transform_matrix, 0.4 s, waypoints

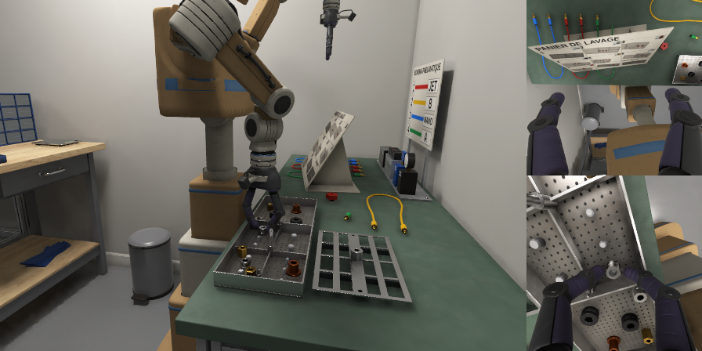R 225 -395 909, -1 0 -100, -90 43 1, 23, tips 0 -21 146, 0 19 146. L 374 166 1357, 0 0 -100, 0 -100 0, 126, tips 0 75 146, 0 -74 147. Base. Camera 340 -1101 1218, -15 96 -25, 99 16 1
right matrix: -0.429 -0.903 -0.005 0.225 -0.903 0.429 0.003 -0.395 -0.001 0.006 -1.000 0.909; gripper: 0.023; thumb: 0.000 -0.021 0.146; index: 0.000 0.019 0.146
left matrix: 1.000 0.000 -0.002 0.374 0.000 -1.000 0.001 0.166 -0.002 -0.001 -1.000 1.357; gripper: 0.126; thumb: 0.000 0.075 0.146; index: 0.000 -0.074 0.147
base: 0.000 0.000 0.000

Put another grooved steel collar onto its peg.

right matrix: -0.553 -0.833 0.001 0.221 -0.833 0.553 -0.001 -0.382 0.000 -0.001 -1.000 0.937; gripper: 0.031; thumb: 0.000 -0.024 0.146; index: 0.000 0.024 0.146
left matrix: 1.000 0.000 -0.001 0.374 0.000 -1.000 0.000 0.167 -0.001 0.000 -1.000 1.357
